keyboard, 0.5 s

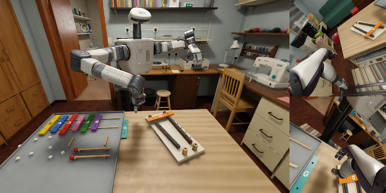R -55 421 674, -1 100 -1, 2 1 100, 38, tips 15 20 125, 24 73 126, 7 73 126, -10 40 66, -22 39 59. L 360 224 1016, 0 100 0, -26 0 96, 96, tips 15 12 123, 21 -106 124, 4 -106 125, -13 -107 122, -28 -104 102. Base. Camera 533, 0 45 89, 100 1 0

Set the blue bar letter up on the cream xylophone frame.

R> a117 r1 s6 e21
